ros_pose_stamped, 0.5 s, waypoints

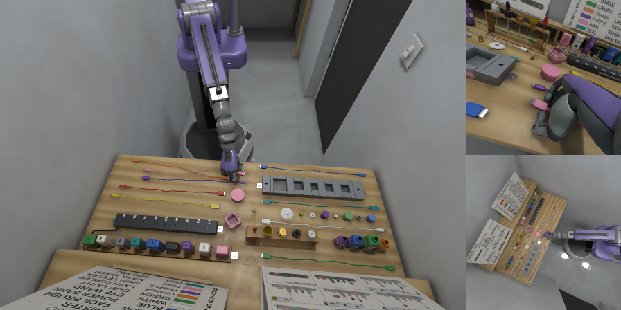R 648 121 -4, 11 33 -94, 95 -32 0, 11, tips 17 27 103, 18 68 104, 7 37 86, -9 31 78, -18 32 70. Base. Camera 1130 62 891, -55 4 -83, 9 100 -2
pose: {position: {x: 0.6485, y: 0.1207, z: -0.0039}, orientation: {x: -0.799, y: -0.575, z: -0.144, w: 0.101}}
gripper: {position: 0.0107}
thumb: {thumb_x: 0.0173, thumb_y: 0.0267, thumb_z: 0.1034}
index: {index_x: 0.0177, index_y: 0.0680, index_z: 0.1042}
middle: {middle_x: 0.0066, middle_y: 0.0368, middle_z: 0.0864}
ring: {ring_x: -0.0087, ring_y: 0.0314, ring_z: 0.0785}
little: {little_x: -0.0184, little_y: 0.0322, little_z: 0.0705}
base: {forward: 0.0000, left: 0.0000, turn_left: 0.000}

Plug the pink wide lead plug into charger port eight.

pose: {position: {x: 0.6480, y: 0.1207, z: -0.0060}, orientation: {x: -0.800, y: -0.574, z: -0.143, w: 0.102}}
gripper: {position: 0.0027}
thumb: {thumb_x: 0.0173, thumb_y: 0.0318, thumb_z: 0.1044}
index: {index_x: 0.0189, index_y: 0.0617, index_z: 0.1046}
middle: {middle_x: 0.0065, middle_y: 0.0368, middle_z: 0.0865}
ring: {ring_x: -0.0088, ring_y: 0.0305, ring_z: 0.0780}
little: {little_x: -0.0181, little_y: 0.0324, little_z: 0.0709}
base: {forward: -0.0001, left: -0.0001, turn_left: 0.000}
